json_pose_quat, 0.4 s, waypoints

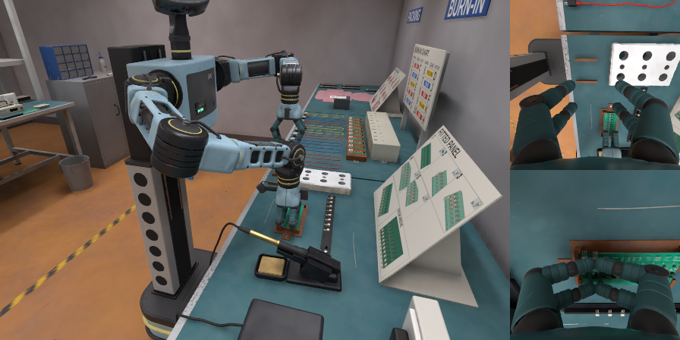R 450 -185 13, 5 -1 -100, 0 100 -1, 0, tips 19 -7 108, 19 7 108, -19 6 108, -19 -6 108. L 387 97 169, 0 0 -100, 100 0 0, 54, tips 19 35 131, 19 -35 131, -19 -35 131, -19 35 131. Base. Camera 551 -860 523, -26 86 -44, 96 29 -1
{"right": {"position": [0.450, -0.185, 0.013], "rotation": [0.027, 0.000, 1.000, -0.003], "gripper": 0.000, "thumb": [0.019, -0.007, 0.108], "index": [0.019, 0.007, 0.108], "middle": [-0.019, 0.006, 0.108], "ring": [-0.019, -0.006, 0.108]}, "left": {"position": [0.387, 0.097, 0.169], "rotation": [0.000, 0.707, 0.707, 0.001], "gripper": 0.054, "thumb": [0.019, 0.035, 0.131], "index": [0.019, -0.035, 0.131], "middle": [-0.019, -0.035, 0.131], "ring": [-0.019, 0.035, 0.131]}, "base": [0.000, 0.000, 0.000]}

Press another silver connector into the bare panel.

{"right": {"position": [0.450, -0.184, 0.002], "thumb": [0.019, -0.004, 0.107], "index": [0.019, 0.005, 0.107], "middle": [-0.019, 0.004, 0.106], "ring": [-0.019, -0.004, 0.106]}, "left": {"position": [0.386, 0.097, 0.169]}}
